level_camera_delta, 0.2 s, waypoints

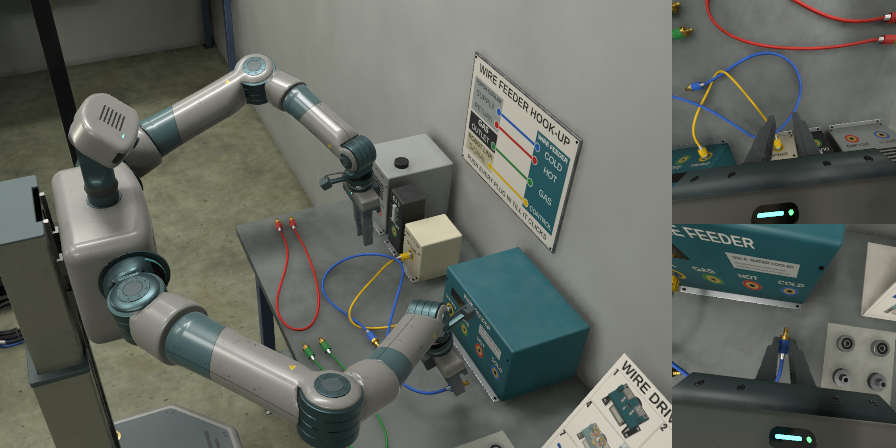R 267 1295 1031, 33 94 12, 36 0 -93, 17. L 79 1225 1452, 10 99 4, -37 0 93, 32. Base. Camera 1364, 0 63 77, 100 0 0

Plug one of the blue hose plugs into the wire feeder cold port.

R501502500500500500483 L500500500 B500500500
